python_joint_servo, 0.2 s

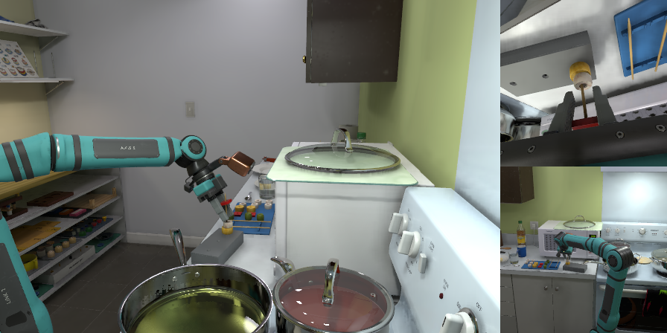R joints -39 -15 112 -29 67 65, 518 243 97, 50 -16 -85, 32 95 1, 29. Base. Camera 642 -783 491, -5 97 -23, 100 5 -2
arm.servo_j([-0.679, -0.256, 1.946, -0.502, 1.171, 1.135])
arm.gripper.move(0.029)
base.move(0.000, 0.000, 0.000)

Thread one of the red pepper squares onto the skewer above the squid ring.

arm.servo_j([-0.676, -0.253, 1.953, -0.502, 1.162, 1.137])
arm.gripper.move(0.044)
